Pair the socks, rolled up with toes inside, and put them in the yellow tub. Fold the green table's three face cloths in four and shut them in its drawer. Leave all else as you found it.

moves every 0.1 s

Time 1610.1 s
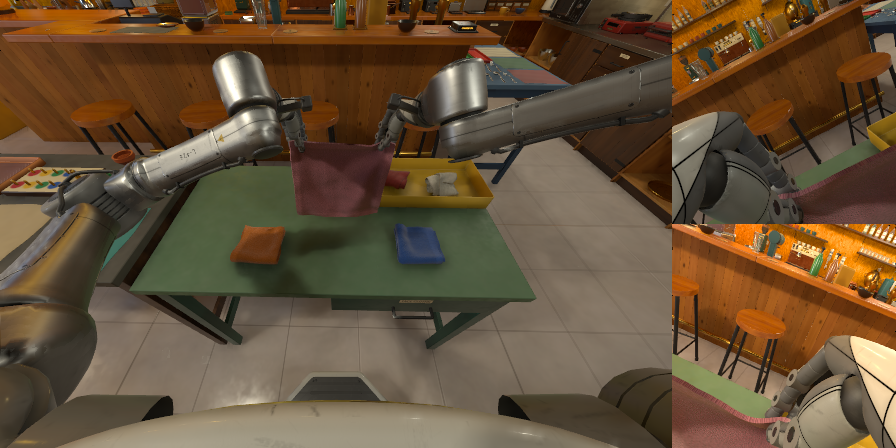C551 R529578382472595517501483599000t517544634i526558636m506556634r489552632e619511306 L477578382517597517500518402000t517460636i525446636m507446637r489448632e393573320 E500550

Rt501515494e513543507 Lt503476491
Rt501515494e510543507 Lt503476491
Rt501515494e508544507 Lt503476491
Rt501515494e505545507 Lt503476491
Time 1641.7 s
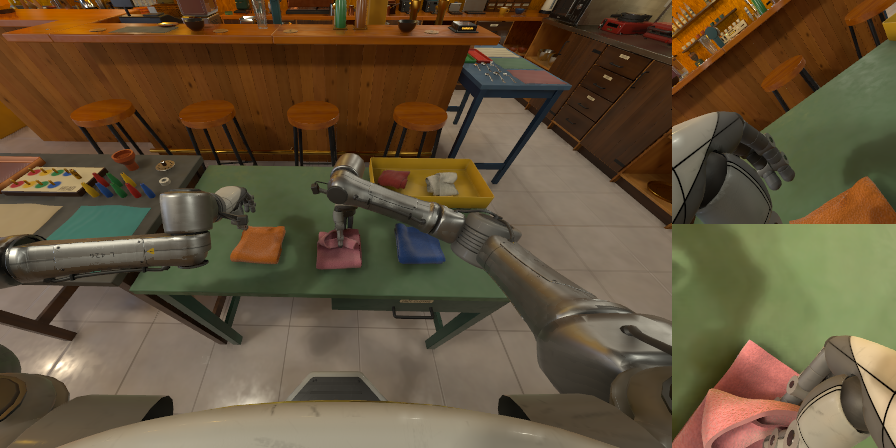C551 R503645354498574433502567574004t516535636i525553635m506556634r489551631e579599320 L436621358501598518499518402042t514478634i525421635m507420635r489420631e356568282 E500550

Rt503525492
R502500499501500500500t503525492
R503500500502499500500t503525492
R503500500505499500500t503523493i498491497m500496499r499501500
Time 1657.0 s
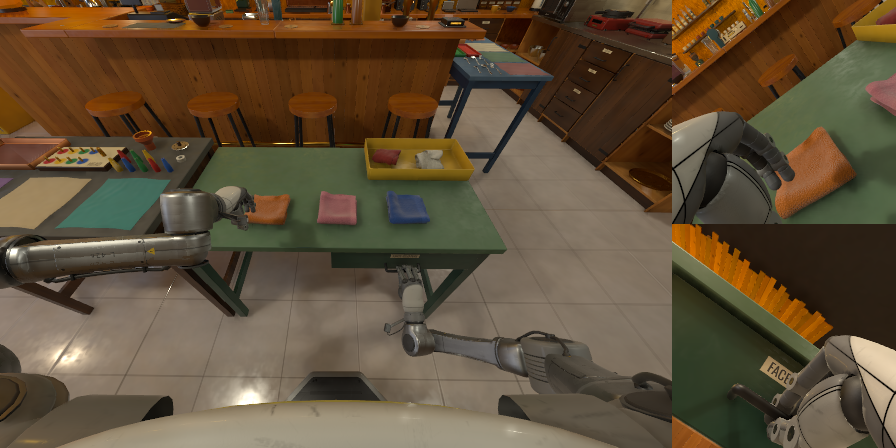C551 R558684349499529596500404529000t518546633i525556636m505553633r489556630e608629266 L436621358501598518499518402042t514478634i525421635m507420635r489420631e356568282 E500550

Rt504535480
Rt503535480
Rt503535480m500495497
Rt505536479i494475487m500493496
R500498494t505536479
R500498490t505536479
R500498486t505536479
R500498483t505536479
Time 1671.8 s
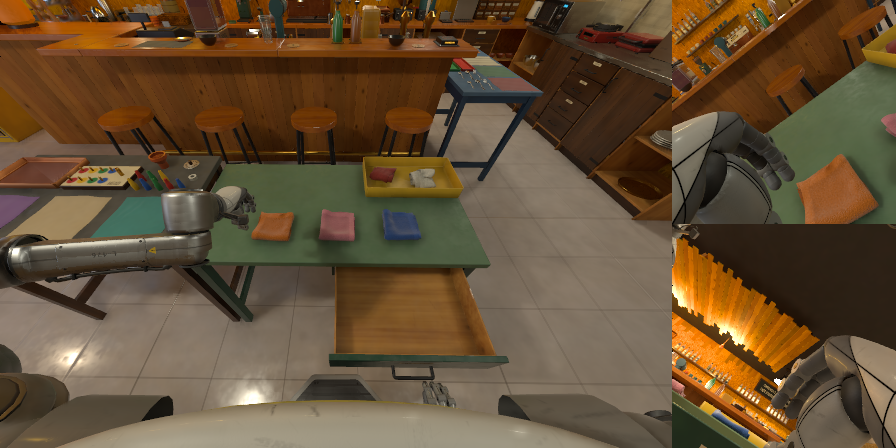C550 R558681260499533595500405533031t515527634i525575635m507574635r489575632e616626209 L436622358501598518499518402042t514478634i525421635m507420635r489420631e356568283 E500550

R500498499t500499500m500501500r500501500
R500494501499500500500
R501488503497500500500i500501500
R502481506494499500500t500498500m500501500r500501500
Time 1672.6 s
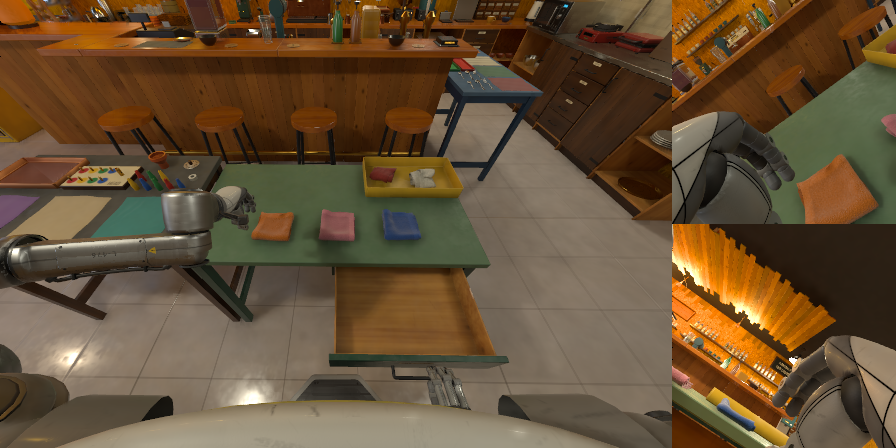C550 R559668267499549587500413549036t514524634i525577635m507577636r489578632e627615210 L436622358501598518499518402042t514478634i525421635m507420635r489420631e356568283 E500550

R502483523493499500500t500499500i500501500m500501500r500501500
R502486527493500500500t499496500i500504500m500504500r500504500
R502487530493500500500t500499500i500501500m500501500r500501500
R502488532493500500500t499496500i500504500m500504500r500503500
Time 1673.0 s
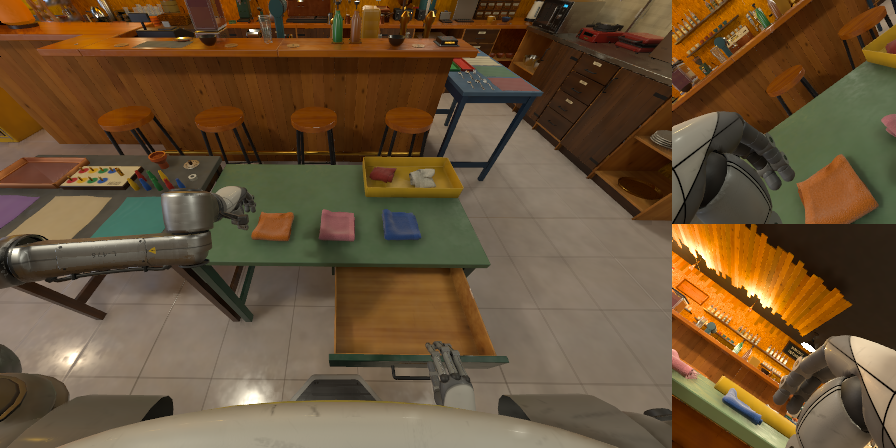C550 R560663279499558581499419558042t514522634i525580635m507580636r489581632e633610215 L436622358501598518499518402042t514478634i525421635m507420635r489420631e356568283 E500550

R502490534493500500500t500499500i500501500m500501500r500500499
R502491536493500500500t499496500i500504500m500504500r500504500
R502491537493500500500t500499500i500501500m500500499r500501500
R502492538494500500500t499496500i500504500m500503500r500504500e507495523
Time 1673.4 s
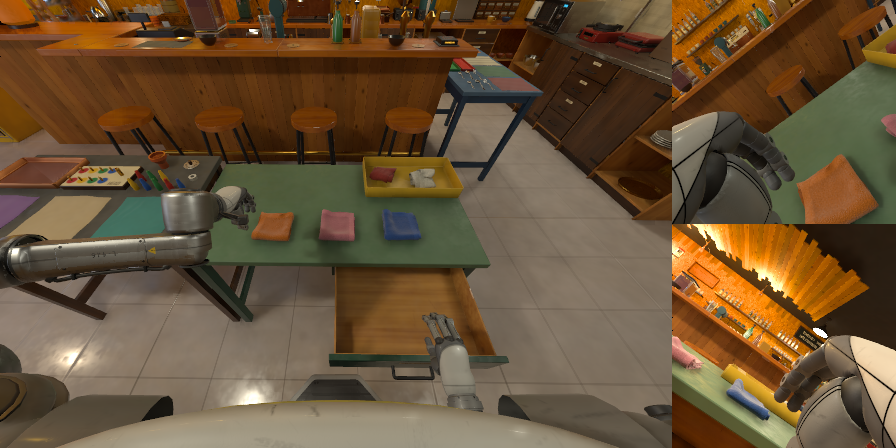C550 R560659294499567575499425567048t513519634i525583635m507583635r489583631e637607221 L436621358501598518499518402042t514478634i525421635m507420635r489420631e356568283 E500550

R502493537493500500500t500499500i500501500m500501500r500501500e505496524
R501495537493500500500t499496499i500504500m500504500r500504500e504498523
R501496536493500500500t500499500i500501500m500501500r500501500e503499521
R501496535493500500500t499496500i500503500m500504500r500504500e502499521
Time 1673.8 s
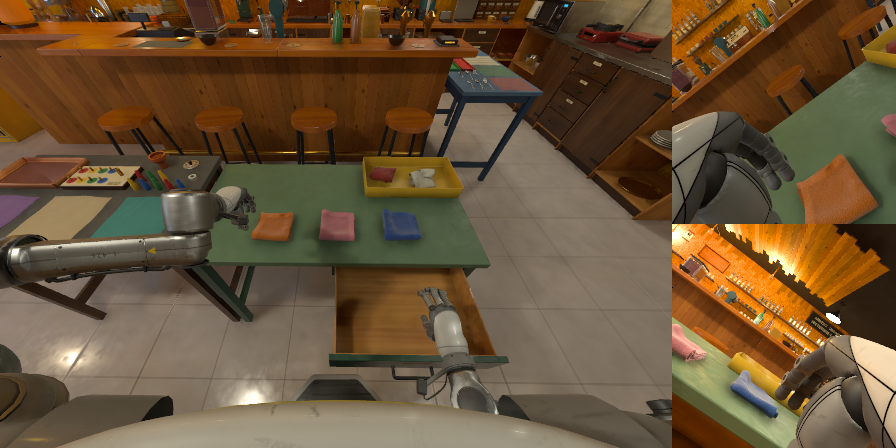C550 R561658309499574567499433574054t513516634i525586635m507586635r489586631e639606231 L436622358501598518499518402042t514478634i525421635m507420635r489420631e356568283 E500550

R502497535492500500500t500499500i500501500m500501500r500501500e502498522
R502497535491501500500t499496500i500504500m500505500r500504500e501498524
R501498535491501500500t500499500i500501500m500501500r500501500e500499525
R501497535492500500500t499496500i500504500m500504500r500504500e499499526
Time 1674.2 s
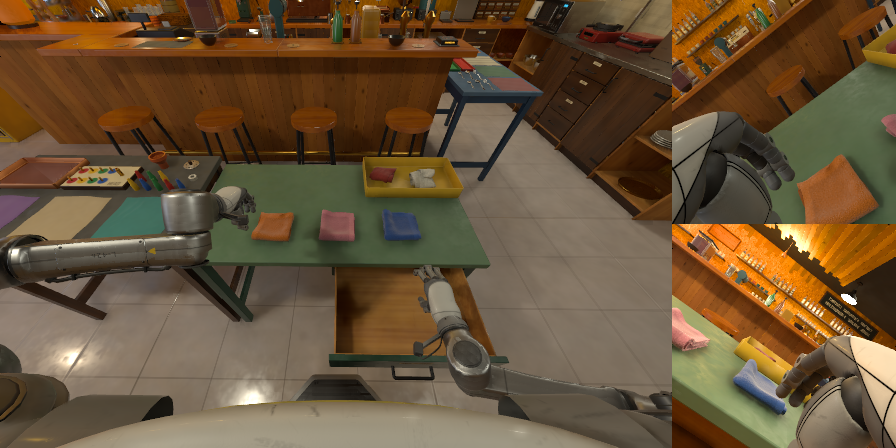C550 R561658324499582557500443582060t512513634i525589635m507589635r489589631e639605240 L436622358501598518499518402042t514478634i525421635m507420635r489420631e356568283 E500550

R501497534492500500500t500499500i500501500m500501500r500501500e499498527
R501497534491501500500t499496500i500505500m500504500r500504500e498497529
R501498534491501500500t500499500i500501500m500501500r500501500e497496531
R501498535491500499500t499496500i500504500m500504500r500504500
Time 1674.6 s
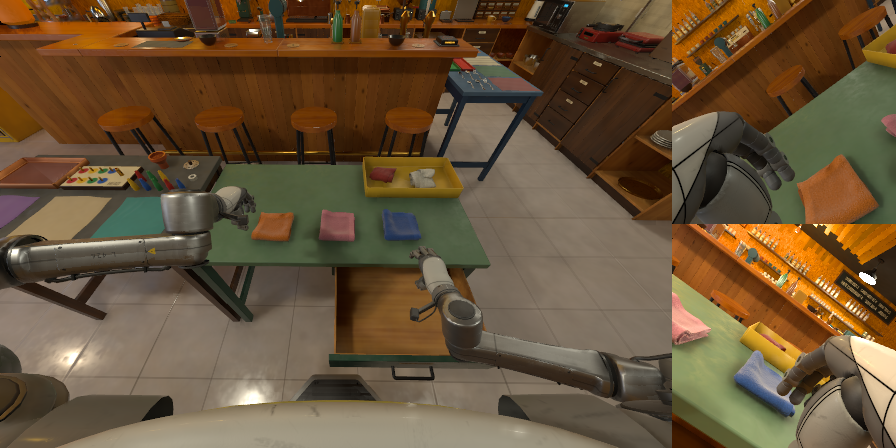C550 R562658338499589546500454589066t512510634i525592635m507592635r489593631e639604252 L436622358501598518499518402042t514478634i525421635m507420635r489420631e356568283 E500550

R501497535492500499500t500498500i500501500m500502500r500502500
R501497535492501500500t499495500i500505500m500505500r500505500
R501498535491501500500t500498500i500502500m500502500r500502500e495491534
R501499535491500500500t499495500i500505500m500504500r500504500e494489536
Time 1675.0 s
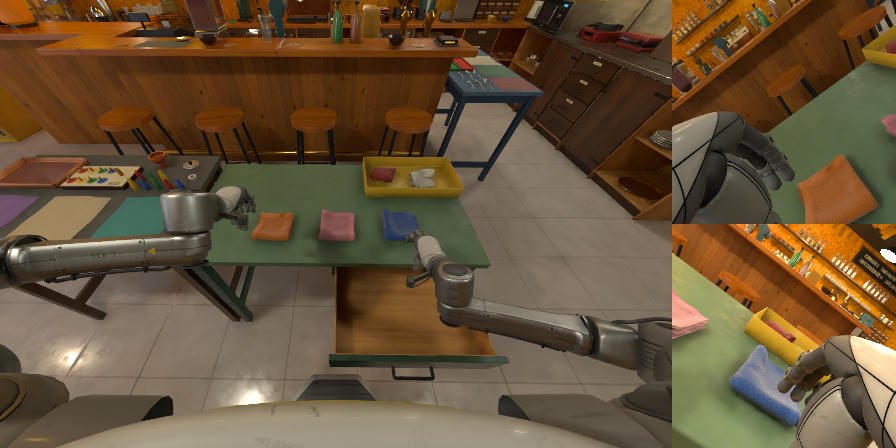C551 R562658352500594534500466594074t511506634i525596636m507596635r489597631e637602264 L436622358501598518499518402042t514478634i525421635m507420635r489420631e356568283 E500550

R501500537491500500500t500497500i500502500e493488536
R500502538491500500500t499496500i500503500m500503500r500504500
R500504539491500500500i500502500m500503500
R500507537491500500500
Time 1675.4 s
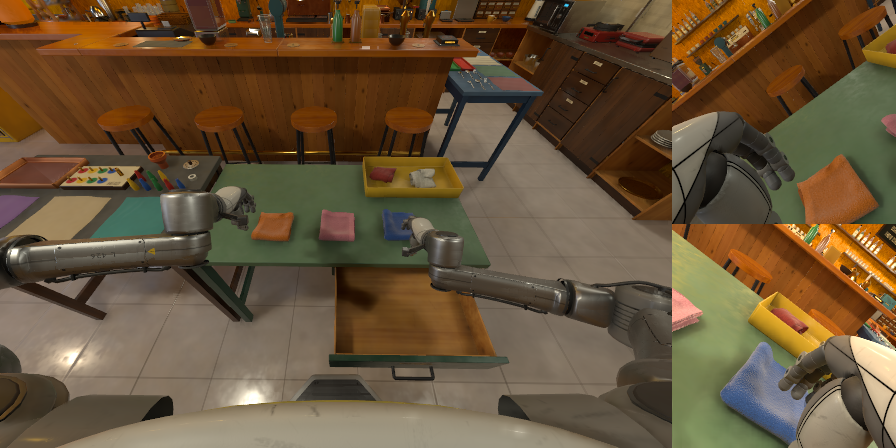C551 R562660368500598521500479598082t511502634i525600636m507600635r489601631e633598279 L436622358501598518499518402042t514478634i525421635m507420635r489420631e356568282 E500550

R500509534491500500500i500502500r500501500
R500511528491500500500r500501500e485493529
R501513522492500500500e486494525
R500516515495500500500
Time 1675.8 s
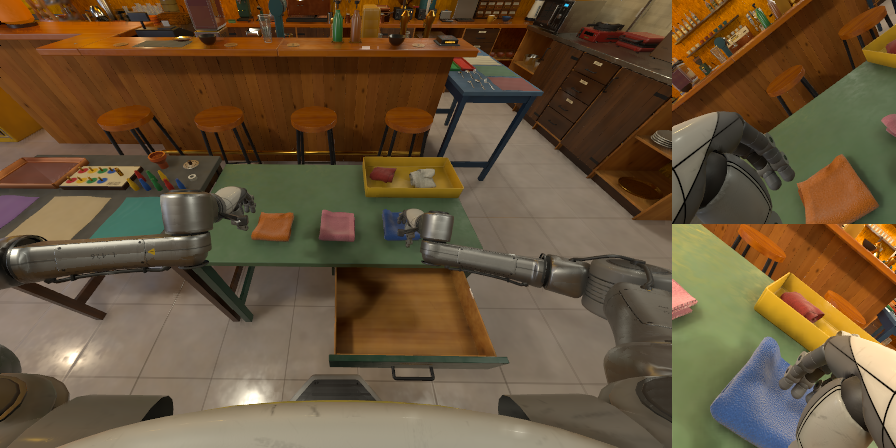C551 R562666379499600509500491600083t510501634i525601636m507601635r489602632e628595290 L436622358501598518499518402042t514478634i525421635m507420635r489420631e356568282 E500550

R500520509497500500500
R500518504498500500500
R501514502
R501508500
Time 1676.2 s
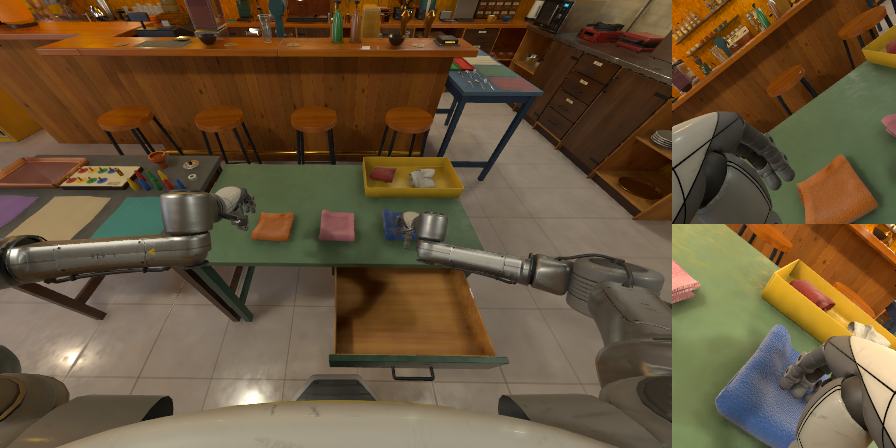C551 R562673381500600506500494600083t510501634i525601636m507601635r489602632e624598292 L436622358501598518499518402042t514478634i525421635m507420635r489420631e356568282 E500550

hold
Rm499501500
Rt500499499
hold
Ri499500500
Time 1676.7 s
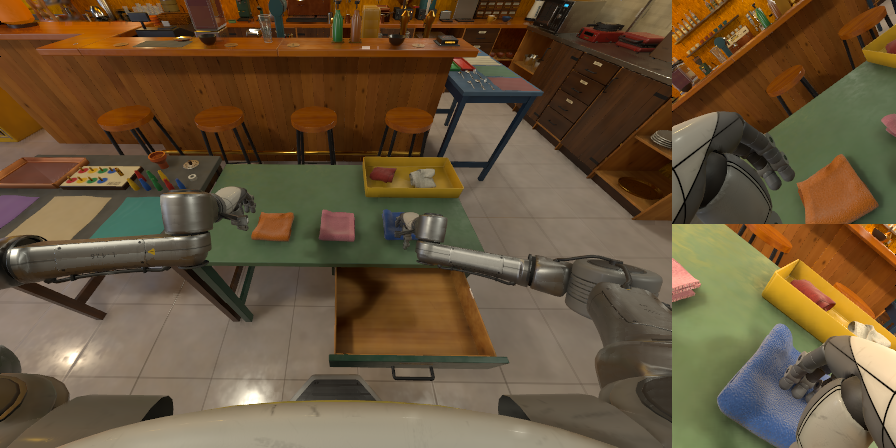C551 R562673381500600506500494600084t510501634i525601636m506601635r489602631e624599292 L436622358501598518499518402042t514478634i525421635m507420635r489420631e356568282 E500550

hold
hold
R500500496
R500500492
R501500488500501500500
